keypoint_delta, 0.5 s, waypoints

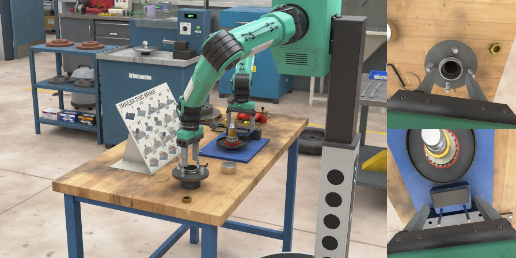R 213 735 2331, -1 100 1, -91 -1 41, 98. L -9 710 1852, 0 100 -1, -53 -1 -85, 61. Base. Camera 806, 0 30 95, 100 0 0

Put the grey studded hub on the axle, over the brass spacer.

R489447524501500498501502498 L501519500486500476515501524 B500500500
